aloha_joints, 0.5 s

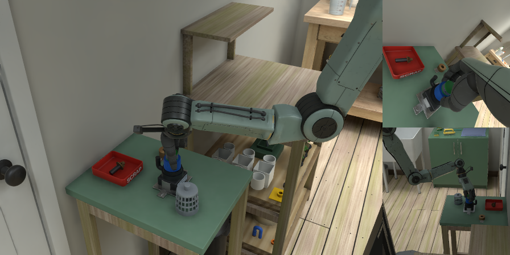R joints -14 12 87 -38 -97 85, 583 0 98, 1 0 -100, 24 -97 0, 40, tips 11 26 148, 32 83 150, 7 86 150, -13 51 67. Torso joints 826. Camera 328 860 772, 19 -82 -53, -97 -23 1
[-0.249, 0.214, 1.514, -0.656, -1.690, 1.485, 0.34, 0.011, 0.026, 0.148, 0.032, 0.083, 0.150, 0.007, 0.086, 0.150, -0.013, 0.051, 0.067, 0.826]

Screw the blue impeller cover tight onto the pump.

[-0.249, 0.220, 1.518, -0.658, -1.713, 1.495, 0.37, 0.011, 0.025, 0.147, 0.033, 0.085, 0.150, 0.009, 0.088, 0.150, -0.013, 0.051, 0.067, 0.826]
